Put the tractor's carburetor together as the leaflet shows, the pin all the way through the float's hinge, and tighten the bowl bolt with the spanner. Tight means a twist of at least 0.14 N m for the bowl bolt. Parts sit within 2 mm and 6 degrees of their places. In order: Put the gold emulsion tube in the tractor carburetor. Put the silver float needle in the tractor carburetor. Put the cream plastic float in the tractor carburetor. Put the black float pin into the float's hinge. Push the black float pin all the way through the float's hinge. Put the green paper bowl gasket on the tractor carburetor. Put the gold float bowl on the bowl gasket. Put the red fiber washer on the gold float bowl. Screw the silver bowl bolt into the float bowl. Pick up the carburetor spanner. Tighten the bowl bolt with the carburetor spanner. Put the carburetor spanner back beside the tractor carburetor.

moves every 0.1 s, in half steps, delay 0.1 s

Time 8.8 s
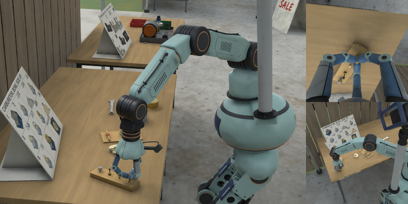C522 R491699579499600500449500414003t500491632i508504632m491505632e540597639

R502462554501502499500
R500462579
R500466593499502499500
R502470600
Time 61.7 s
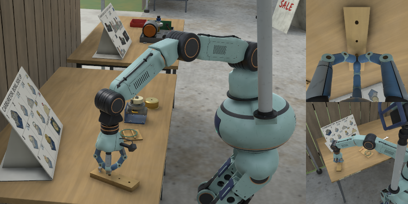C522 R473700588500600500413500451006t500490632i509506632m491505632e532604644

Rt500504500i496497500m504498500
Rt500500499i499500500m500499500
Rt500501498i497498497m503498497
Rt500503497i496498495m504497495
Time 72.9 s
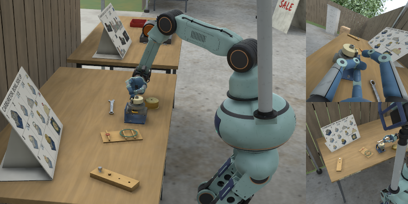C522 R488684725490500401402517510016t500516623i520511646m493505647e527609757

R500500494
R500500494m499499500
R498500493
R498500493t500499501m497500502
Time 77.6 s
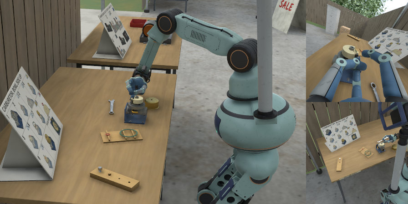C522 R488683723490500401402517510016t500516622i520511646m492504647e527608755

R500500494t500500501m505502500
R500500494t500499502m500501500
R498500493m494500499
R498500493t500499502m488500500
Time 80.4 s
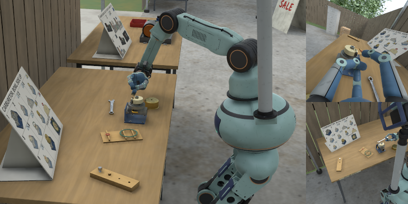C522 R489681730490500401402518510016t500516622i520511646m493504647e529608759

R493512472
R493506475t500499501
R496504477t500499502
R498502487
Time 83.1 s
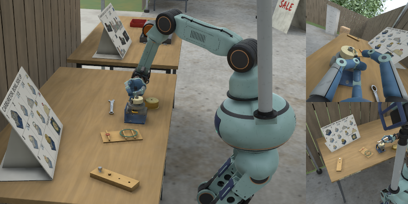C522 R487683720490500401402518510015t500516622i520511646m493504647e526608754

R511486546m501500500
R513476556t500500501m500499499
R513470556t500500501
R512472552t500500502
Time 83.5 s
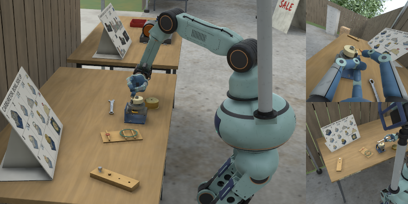C522 R489680729490500401402518510015t500516623i520511646m494504647e529607758

R508478538
R505490518t500499502
hold
Rt500500498
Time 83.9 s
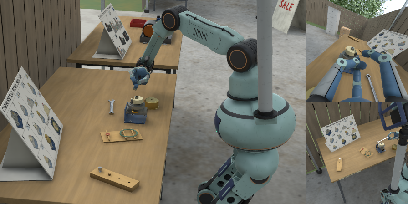C522 R491676738490500401402517510015t500516625i520511646m493504646e532606762

Rt500501497
Rt500499499i502501501m497501501
Rt500481516i513508504m483510506
Rt500446529i531518505m461523507
Rt500420522i543525500m446531500
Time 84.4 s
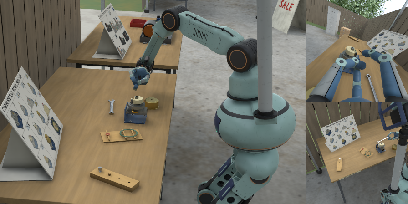C522 R491676737490500401402517510018t500511628i523513648m489506648e532606762

Rt500433508i538522496m452527494
Rt500453495
Rm487508495
hold
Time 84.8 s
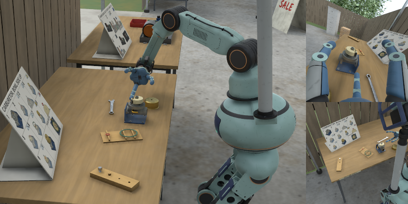C522 R491676737490500401402517510135t500428650i567539648m433538649e532606762

hold
R499478501509496503500t500511500i492495500m509495500
R499456499517492508500t500513499i490494499m510494500
R498438493523488511500i491495499m510494500
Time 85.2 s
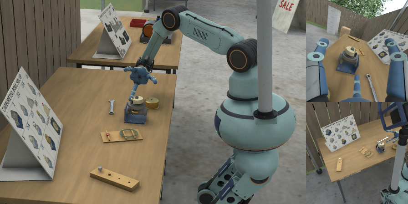C522 R491674738491502400402516510142t500421648i568539647m432539647e532603761

R498430490527484512500t500507499i492495499m509495499
R498428484530482512500t500506500i490494500m510494500
R498432476530482512500t500506500i490494500m510494500
R496440461529484513500t500506500i489494500m511494500
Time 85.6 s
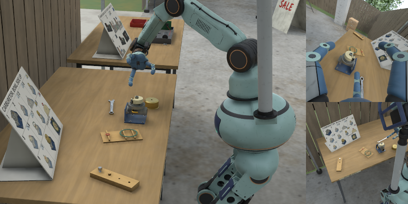C522 R491660735500522402400507501112t500434647i555532647m446531647e535585754

R495452449529484513500t500507500i490494500m510494500
R495474438530482512500t500508500i490494500m510494500
R495496432530482512500t500508500i490494500m510494500
R493512431530484515500t500509500i496498500m504498500
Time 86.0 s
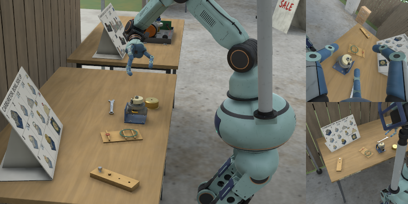C522 R490651725509543410401498489088t500443647i543524647m458524647e539569740

R492522432530484515500t500509500i495498500m504498500
R495530435530484512500t500511500i497498500m503498500
R495534438530484512500t500503500i493496499m507496499
R495536438532484513500t500514497i479488494m521488494
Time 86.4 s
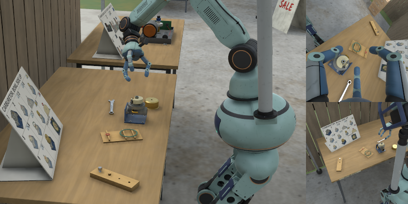C522 R489656710514563424403492475070t500455647i536521647m464521647e541561727

R495538438532484513500t500505499i495497499m505497499
R495538438530484515500t500501500i506503501m494503501
R495538438530484515500t500496502
R495538438532484513500
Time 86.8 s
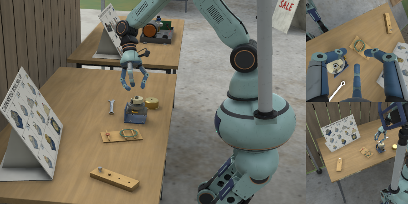C522 R488665697515580442408489461052t500462645i528516645m473516645e542557716

R494536439532484513500
R494538439529484513500
R494538439529484513500
R492542441532484513500
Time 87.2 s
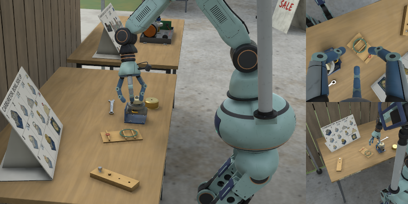C522 R487674684512592464415491448064t500460647i535519646m466519646e542555705

R491546448532484513500
R493556461529484513500
R493558475526486513500
R497550486523488511500
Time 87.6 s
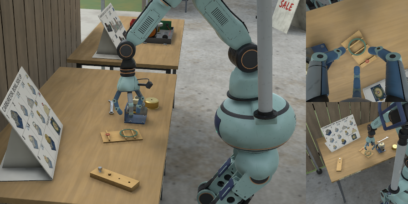C522 R485685673506599487423496436064t500460647i535520646m466519646e539558694

R500538494517490508500
R501520499509496505500
hold
hold
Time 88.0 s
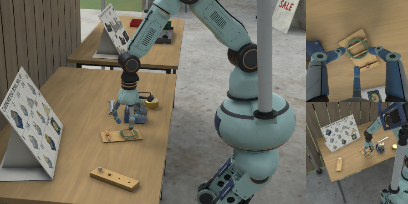C522 R485693672500600500428500431064t500460647i535520646m466519646e536562689

hold
hold
R500516500
R501532499
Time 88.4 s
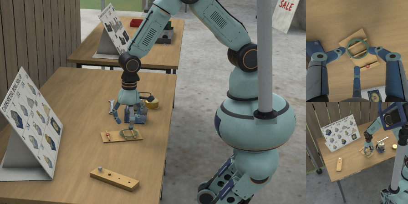C522 R485693672500600500428500431064t500460647i535520646m466519646e536562689

R500534497
R500528497
R501516499
hold
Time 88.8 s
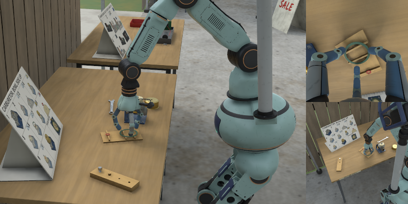C522 R485700671500600500427500431064t500460647i535520646m466519646e533566687

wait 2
R500502500
R500504500
R500506500
R500506500
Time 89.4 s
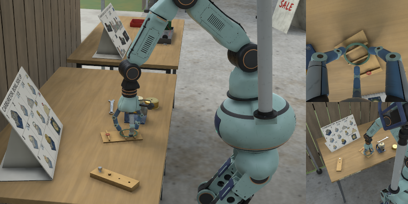C522 R485701671500600500427500431064t500460647i535520646m466519646e532567687

R500506500
R500506500
R500506500
R500500500m500501501
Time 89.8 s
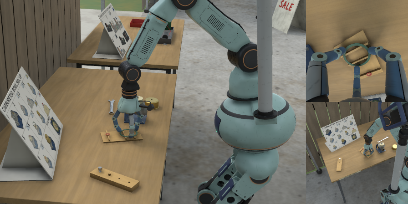C522 R485702671500600500427500431064t500460647i535520646m466519646e532567687

R500498500i500501501
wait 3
Ri499500500
Rt500513500i489494500m511494500
R500502500
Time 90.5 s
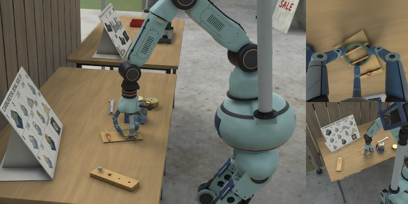C522 R485702671500600500427500431065t500460647i535520647m465520647e532567687

Rt500512499i500500499m511493499
Rt500504498i495497498m505497498
R500504500t500505497i493495497m507495497
R500502500
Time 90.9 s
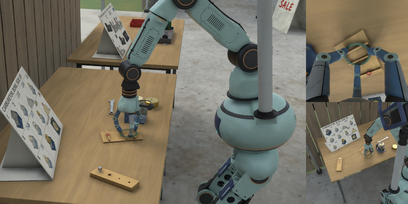C522 R485701671500600500427500431056t500466648i532519647m469519648e532567687

Rt500505498
hold
hold
R500488500
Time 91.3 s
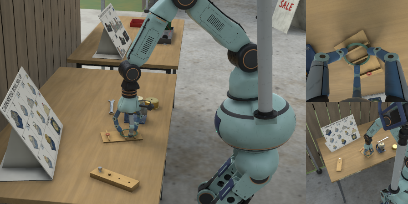C522 R485701671500600500427500431056t500465647i532518647m469518647e532567687

R501476501
R500462506500498500500
R502450513
R504430528500494500500
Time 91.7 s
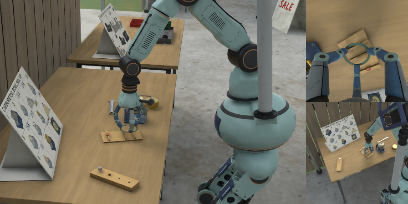C522 R485695672500600500428500431056t500465647i532518647m469518647e535564688

R504416545500490500500
R509418561501490499500
R511426573501490499500
R514442584500490500500
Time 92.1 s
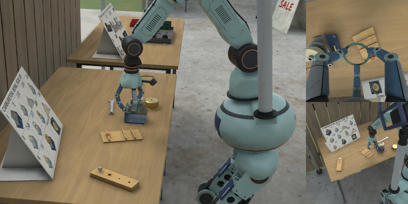C522 R487678683500600500433500426056t500465647i532518647m469518647e545554695

R517462593501490499500
R517482598501488499500
R517502596501490499500
R514520570501494499500
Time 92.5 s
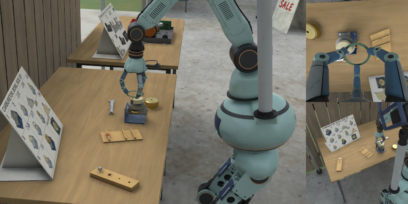C522 R490671704500600500439499420056t500465647i532518647m469518647e553548703

R508530541501496499500
R503522517
R502508504
hold
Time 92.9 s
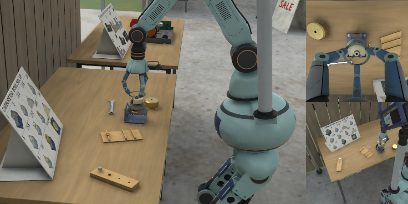C522 R492675712500600500441500419056t500465647i532518647m469518647e551549707

R500500500
hold
hold
R497512500
R497522500
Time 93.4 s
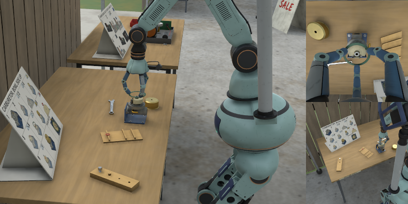C522 R492675712500600500441500419056t500465647i532518647m469518647e551549707

R497526500
R500528500
R500528500
R500524500
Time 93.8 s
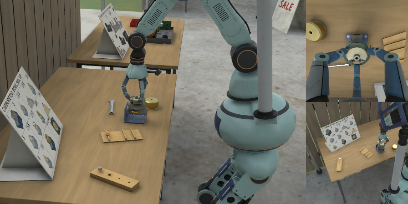C522 R491681712500600500441501419056t500465647i532518647m469518647e547552707

R500514500
R500504500
hold
hold
hold
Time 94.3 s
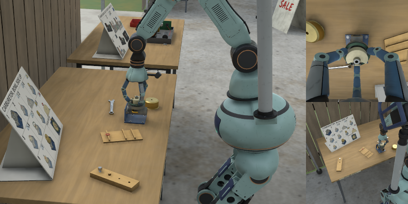C522 R491684712500600500441500419056t500465647i532518647m469518647e545553707

R500502500
R500506500
R500506500
R500506500
R500506500
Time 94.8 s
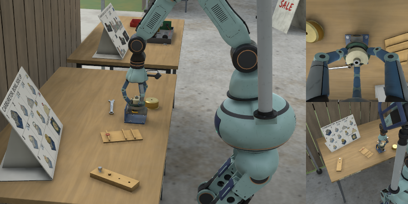C522 R491685712500600500441500419056t500465647i532518647m469518647e545554708

R500506500
R500506500
R500500500
hold
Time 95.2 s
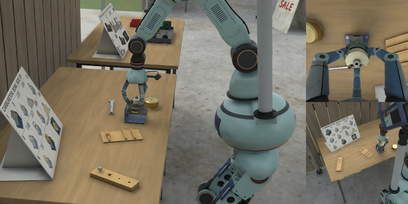C522 R491686712500600500441500419056t500465647i532518647m469518647e544554708

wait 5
Rt500504499i494497498m506497498
Rt500499499i499499499m501500499
Rt500495500i503502500m496502500
Rt500493500i504503500m495503500
Ri505504500m494504500
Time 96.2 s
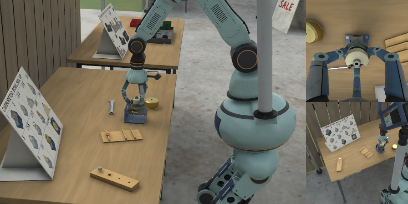C522 R491686712500600500441500419057t500463646i532518646m469518647e544554708

Ri503502500m497502500
hold
hold
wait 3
R500476500t500493500i507504500m494504500
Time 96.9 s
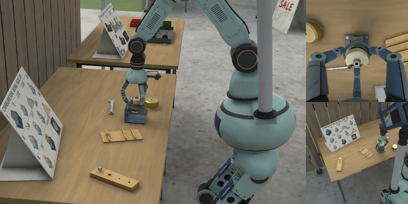C522 R491686712500600500441500419069t500458646i536521646m464521647e544554708

R501454501t500491500i508504500m492504500
R510446512
R524448528
R541466550
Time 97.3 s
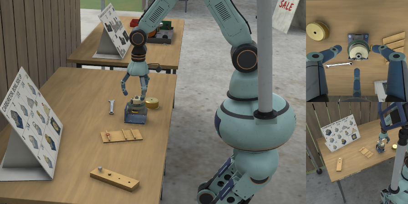C522 R493676714500600500441500419085t500450646i543525646m457525647e550550708

R555484568500500500500
R555500579
R548512583
R534526584
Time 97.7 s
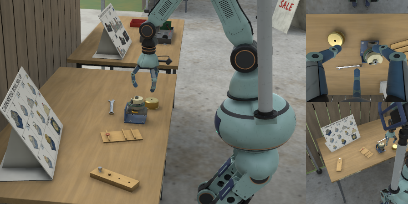C522 R504674729499600500441499419086t500449646i544525646m456525647e558545712

R523540584
R512552575
R508560562501498499500
R504556537
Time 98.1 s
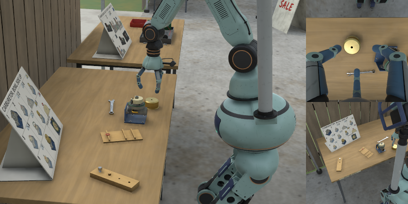C522 R508683747500600500442500419086t500449646i544525646m456525647e554549720

R502544516
R500526506
hold
hold
